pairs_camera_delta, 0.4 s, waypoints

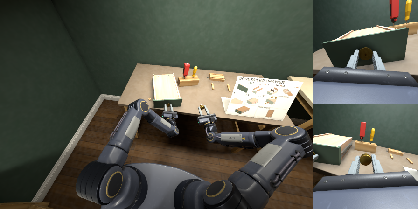R 327 26 832, -8 -78 62, 96 -22 -15, 30. L 91 12 933, -7 -78 62, 96 11 24, 36. Base. Camera 1582, 0 -63 -78

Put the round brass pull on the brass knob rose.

R: position x=+0 y=+0 z=-1 grip=-30 | L: position x=-1 y=-8 z=+6 rotation rx=-0.1 ry=+0.0 rz=+0.0 grip=-35 | base forward=+0 left=+0 turn_left=+0.0
